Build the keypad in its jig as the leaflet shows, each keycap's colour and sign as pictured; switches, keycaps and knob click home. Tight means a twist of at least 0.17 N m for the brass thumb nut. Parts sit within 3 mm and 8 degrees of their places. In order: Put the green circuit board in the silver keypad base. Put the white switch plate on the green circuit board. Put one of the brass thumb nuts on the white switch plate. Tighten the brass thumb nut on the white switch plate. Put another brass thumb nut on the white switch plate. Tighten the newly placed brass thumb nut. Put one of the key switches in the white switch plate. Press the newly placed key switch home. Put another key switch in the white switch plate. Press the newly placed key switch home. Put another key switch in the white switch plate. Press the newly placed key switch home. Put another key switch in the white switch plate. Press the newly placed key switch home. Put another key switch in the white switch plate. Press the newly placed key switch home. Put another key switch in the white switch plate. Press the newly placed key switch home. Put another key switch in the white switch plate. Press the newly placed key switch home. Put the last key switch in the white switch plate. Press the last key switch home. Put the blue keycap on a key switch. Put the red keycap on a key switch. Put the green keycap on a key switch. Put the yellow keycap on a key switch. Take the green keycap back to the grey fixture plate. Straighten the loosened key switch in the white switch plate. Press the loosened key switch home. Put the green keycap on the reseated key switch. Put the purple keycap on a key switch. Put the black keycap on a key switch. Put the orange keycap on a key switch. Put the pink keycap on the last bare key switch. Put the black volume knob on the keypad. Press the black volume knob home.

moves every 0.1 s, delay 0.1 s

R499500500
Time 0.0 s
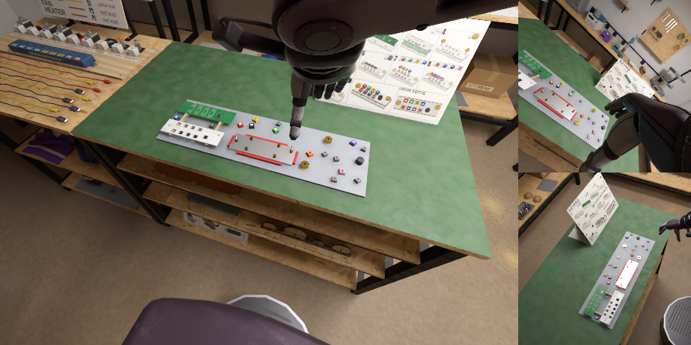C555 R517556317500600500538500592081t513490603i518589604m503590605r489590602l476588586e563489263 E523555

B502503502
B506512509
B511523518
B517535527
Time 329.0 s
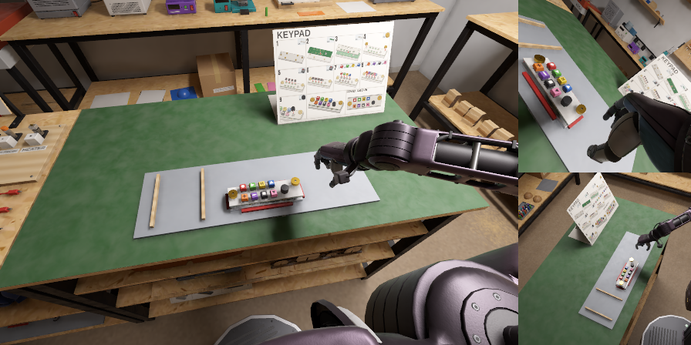C552 R539608335500600500458500591030t512510604i513568605m505536562r492534555l482533550e607554280 E476552

hold
hold
hold
hold
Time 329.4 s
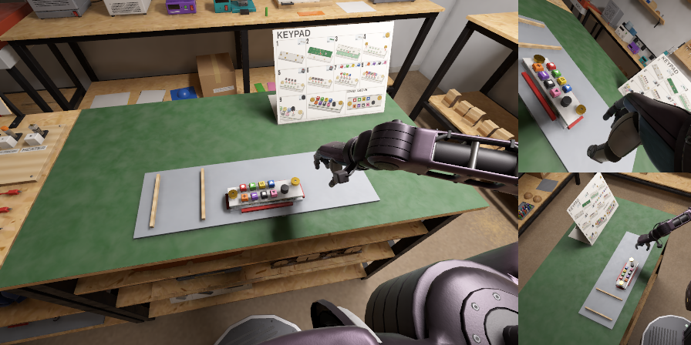C552 R539609335500600500458500591030t512510604i513568605m505536562r492534555l482533550e607554281 E476552

hold
hold
hold
hold
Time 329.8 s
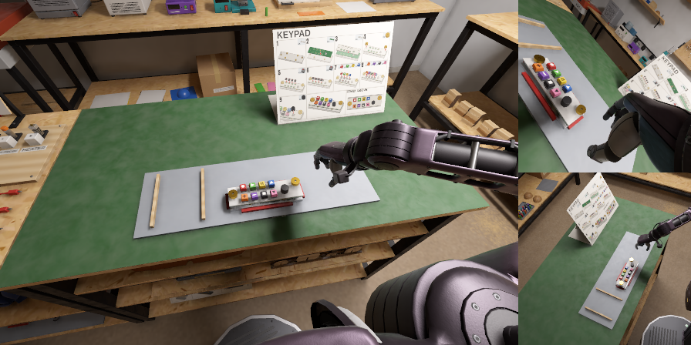C552 R539609335500600500458500591030t512510604i513568605m505536562r492534555l482533550e607554281 E476552

done
